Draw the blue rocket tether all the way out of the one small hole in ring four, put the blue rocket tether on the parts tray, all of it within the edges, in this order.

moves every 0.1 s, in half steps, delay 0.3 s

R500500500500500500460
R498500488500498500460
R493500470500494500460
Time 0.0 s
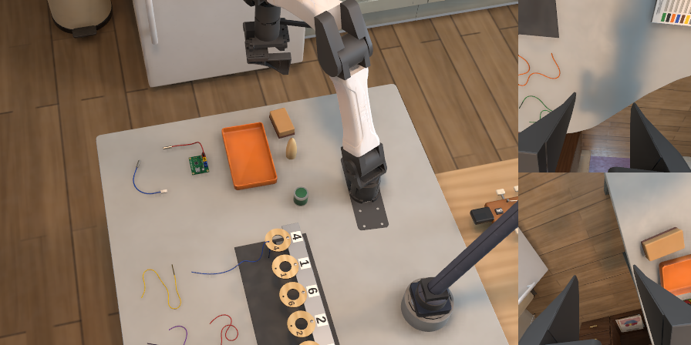C556 R512834560500600501513501401075 L494835324502600501514501401075

R488498438500490500476
R479492410501488502500
R477490391503488501500
R476492383503488501500
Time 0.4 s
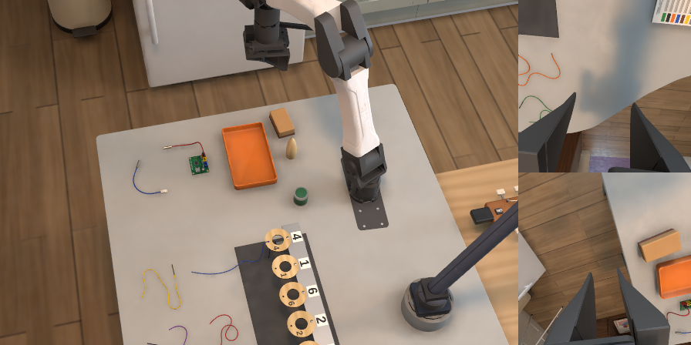C556 R511835555501600499517499401025 L494835324502600501514501401075

R478494378503486501500
R478494378501486502500
R480494377501486502500
R478494376501486502500
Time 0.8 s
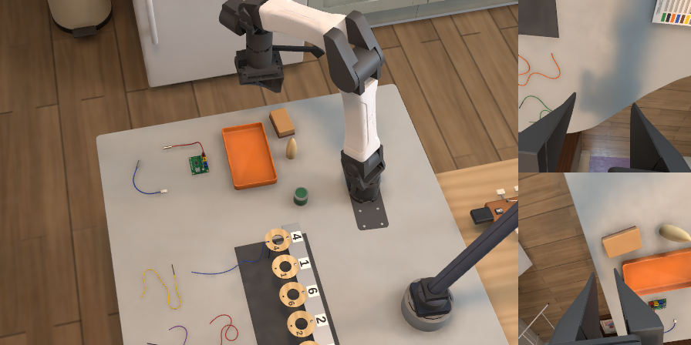C556 R506834534500600500525500403025 L494835324502600501514501401075

R476494377502484499500
R474494379502484499500
R478494378500484500500
R484492376500484500500
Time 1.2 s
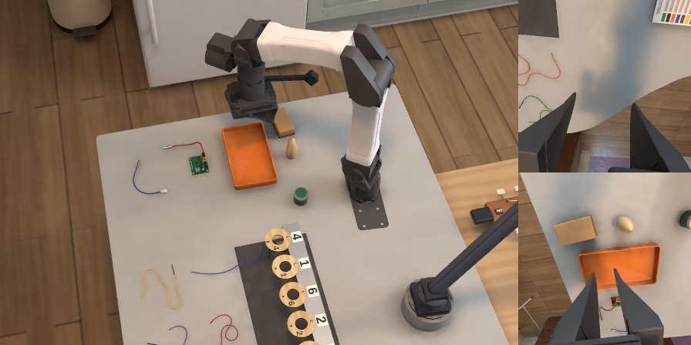C556 R501833511500600500535500406025 L494835324502600501514501401075

R486494375502484499500
R482492377502484499500
R476492377500486500500
R473494380502486499500
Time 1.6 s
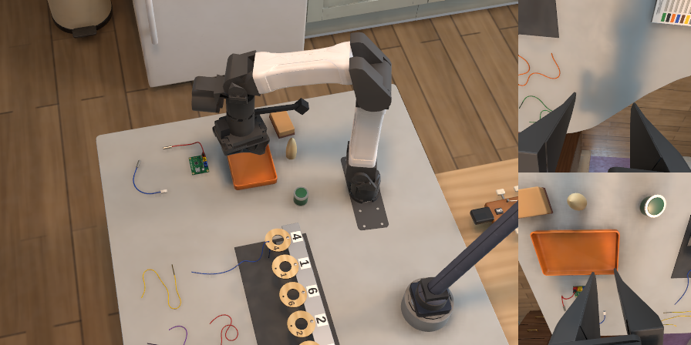C556 R496833488500600500545500411025 L494835324502600501514501401075

R474498379501486497500
R476500377501486497500
R474508379502488499500
R477522387502490499500
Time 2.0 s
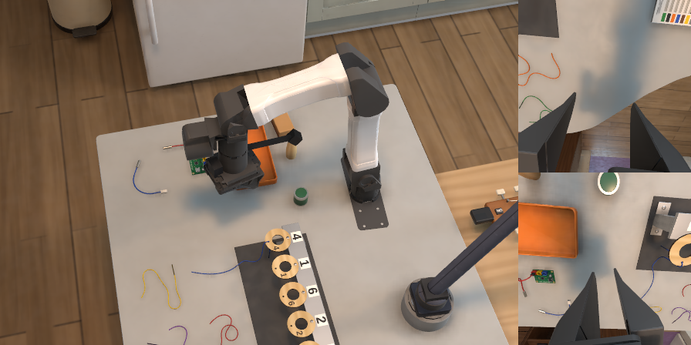C556 R492832466500600500554500416025 L494835324502600501514501401075

R481540403502492499500
R483556419
R485560442
R487554466
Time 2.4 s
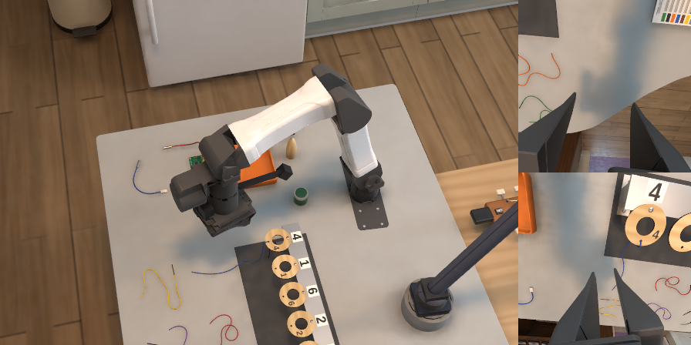C556 R487835445500600500560500420025 L494835324502600501514501401075

R493538486
R499526496
hold
hold
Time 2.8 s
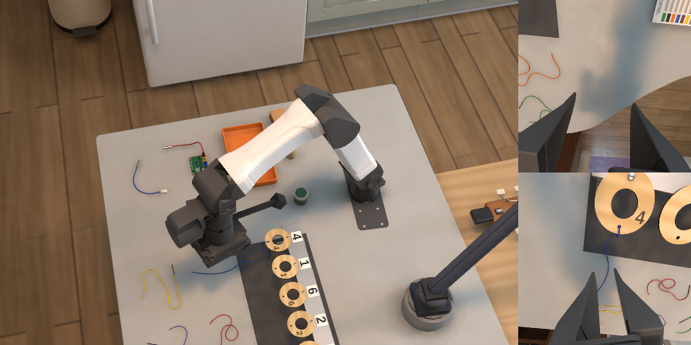C556 R485844437499600499560500420025 L494835324502600501514501401075

R503514503
R503528501505500496500
R499542498505498496500
R499552498505496496500
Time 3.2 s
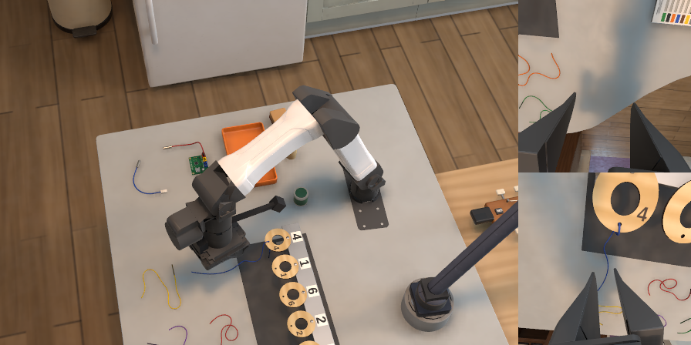C556 R485844437499600499560500420025 L494835324502600501514501401075

R499552498505494496500
R502550499505492496500
R502546499505492496500
R503540503506494498500
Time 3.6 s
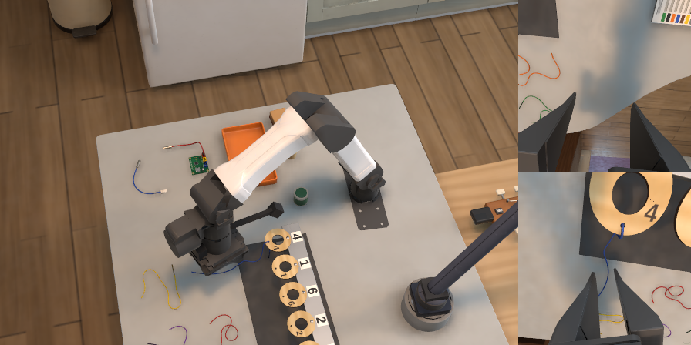C556 R484851437501600500561500421025 L494835324502600501514501401075

R503534503
R503530503
R503528503
R503526503
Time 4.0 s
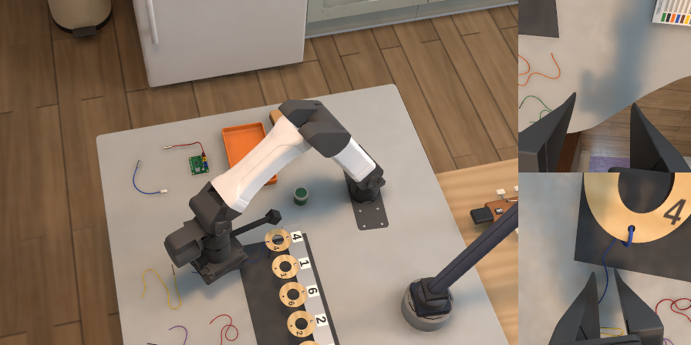C556 R484857436501600502564500423025 L494835324502600501514501401075

R503524503
R503524503
hold
hold
R503524503503498497474
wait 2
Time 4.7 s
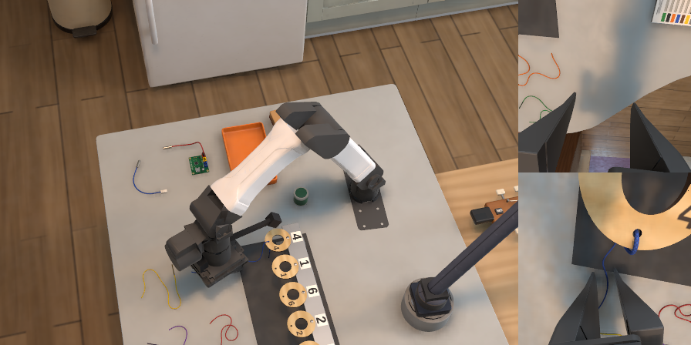C556 R484859436501600501564500423025 L494835324502600501514501401075

R504524505506500498500
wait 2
R504508505
R506488504
R510458503502500499500
R511426500500500504500
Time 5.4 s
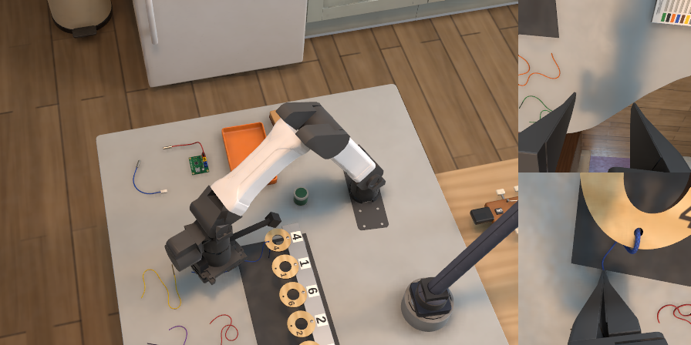C556 R484859436501600501564500423000 L494835324502600501514501401075

R513398500494500513500
R519380499491500516500
R527372503489500517500
R534374506489500517500
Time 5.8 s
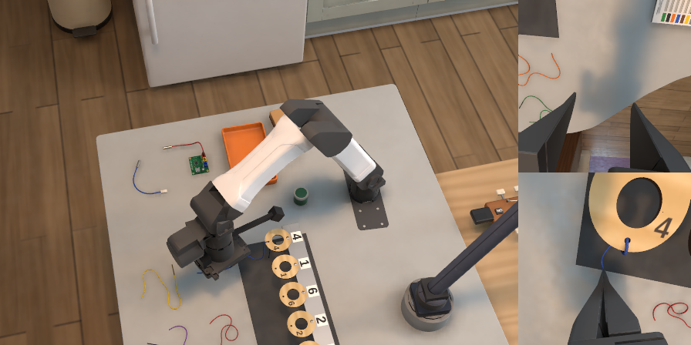C556 R488850437503600503565500424000 L494835324502600501514501401075

R540382509489502517500
R540388511489502517500
R536400510489500517500
R527412509489500517500
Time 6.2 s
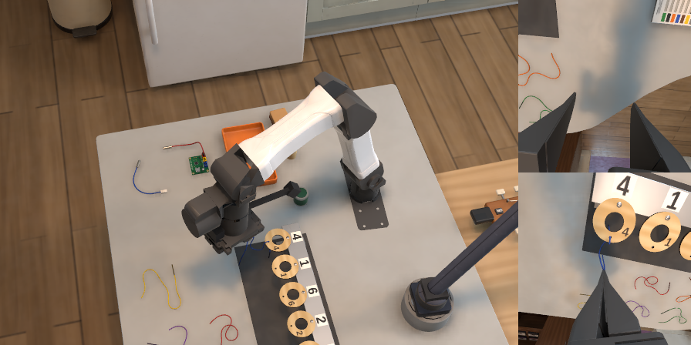C556 R493829438493600496565501424000 L494835324502600501514501401075

R517428506487500518500
R510440503487502518500
R507444502487502518500
R505446502488502519500
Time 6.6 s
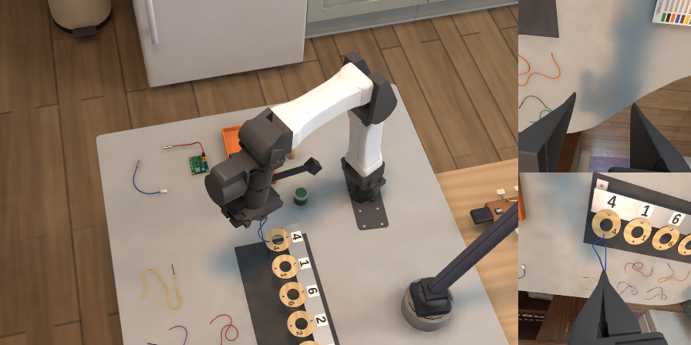C556 R498814440484598489565502424000 L494835324502600501514501401075

R503446503488500519500
R503446501488500519500
R500444500485500518500
R503446501487500518500
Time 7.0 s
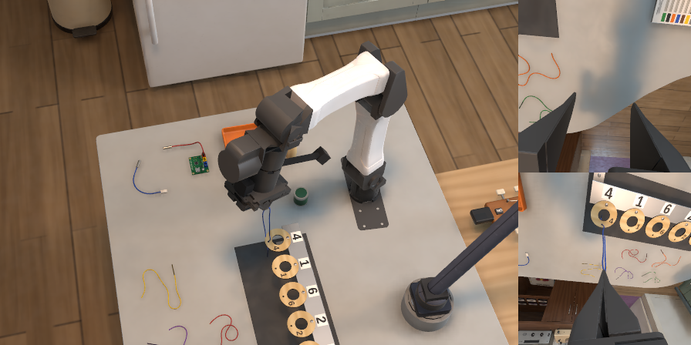C556 R499806440475595482564502423000 L494835324502600501514501401075

R503448501487500518500
R503448501489500517500
R503446501488500515500
R503446501488500515500
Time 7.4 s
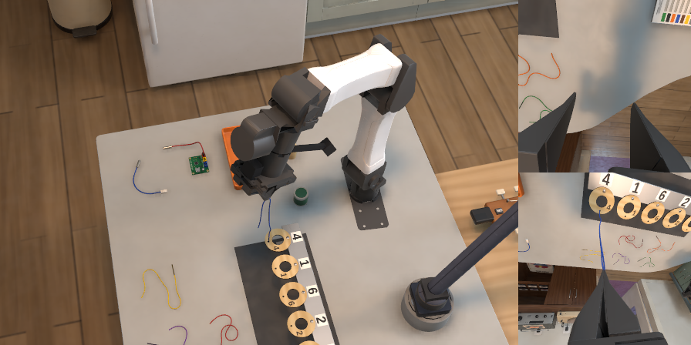C556 R499797440466591475564503423000 L494835324502600501514501401075

R505450502490500514500
R506458504492500512500
R505470502
R505482502
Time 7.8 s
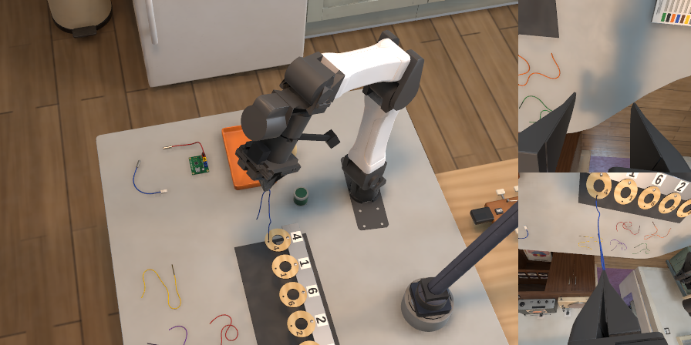C556 R499789440459586470564503423000 L494835324502600501514501401075

hold
hold
hold
hold
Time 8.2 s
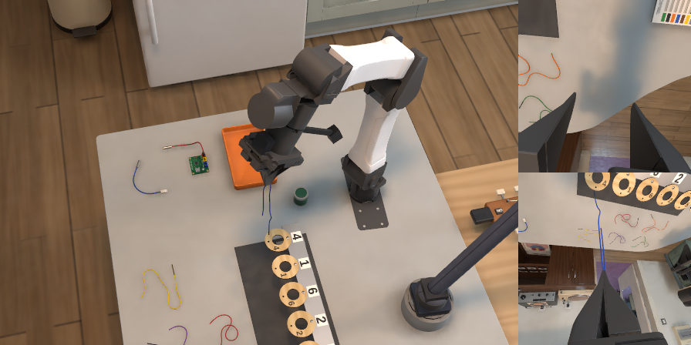C556 R499787440457584468564503423000 L494835324502600501514501401075

hold
hold
hold
hold
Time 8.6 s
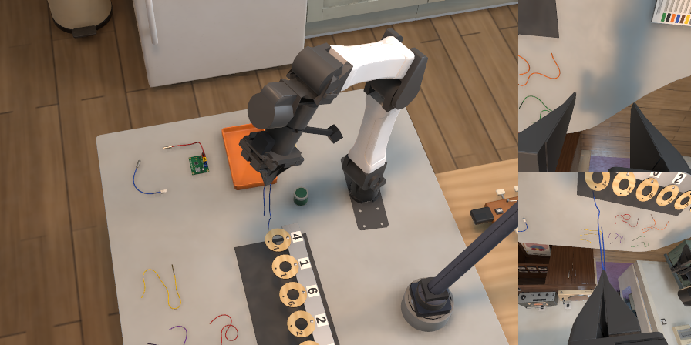C556 R499787440457584468564503423000 L494835324502600501514501401075

hold
hold
hold
hold
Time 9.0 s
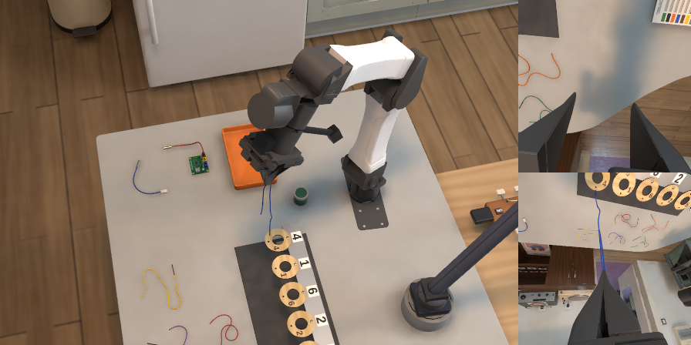C556 R499787440457584468564503423000 L494835324502600501514501401075

hold
hold
hold
hold
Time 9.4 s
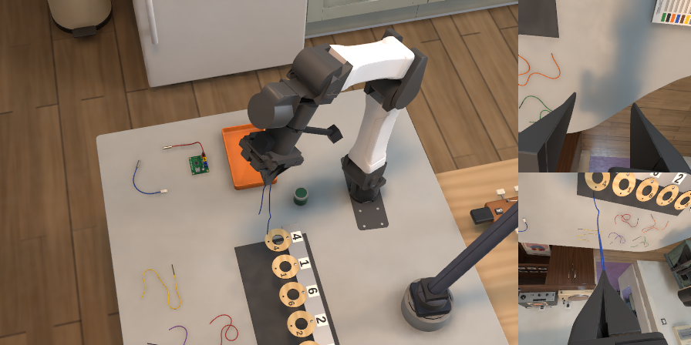C556 R499787440457584468564503423000 L494835324502600501514501401075

hold
hold
hold
hold
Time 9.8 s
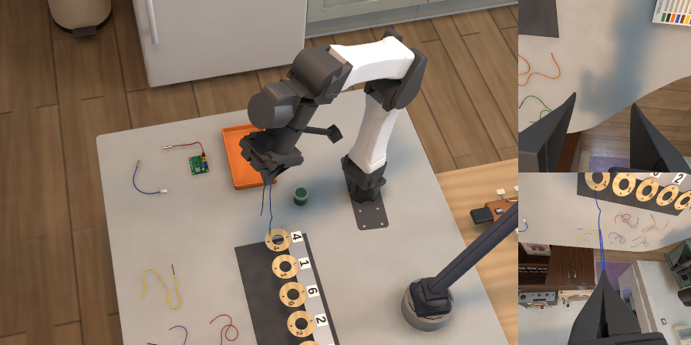C556 R499787440457584468564503423000 L494835324502600501514501401075

hold
hold
hold
hold
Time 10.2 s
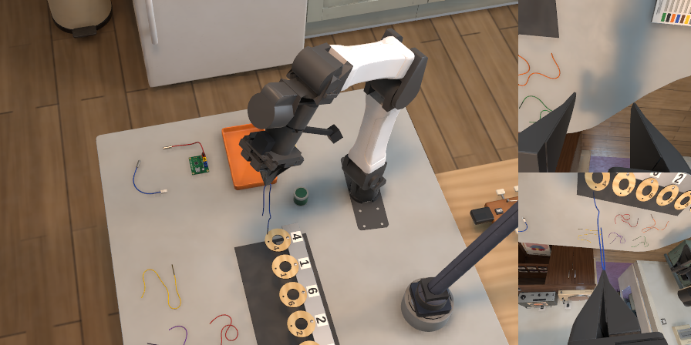C556 R499787440457584468564503423000 L494835324502600501514501401075

hold
hold
hold
hold
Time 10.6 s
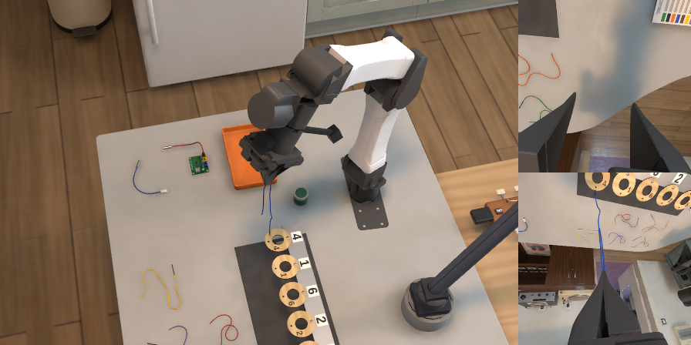C556 R499787440457584468564503423000 L494835324502600501514501401075

hold
hold
hold
hold
